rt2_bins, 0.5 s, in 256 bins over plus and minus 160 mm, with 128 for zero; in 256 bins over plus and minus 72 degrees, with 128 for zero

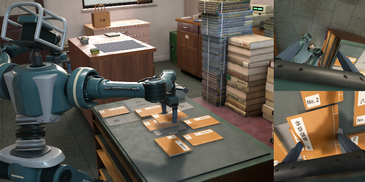R 321 -506 65, -1 0 -100, -73 -68 1, 103. L 370 154 225, 0 0 -100, 67 -74 0, 110. Base. Camera -1055 -912 726, 87 36 -34, 37 -93 -5

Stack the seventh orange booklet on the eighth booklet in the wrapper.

0 189 196 129 128 127 129 19 128 128 128 128 128 128 0 128 128 128
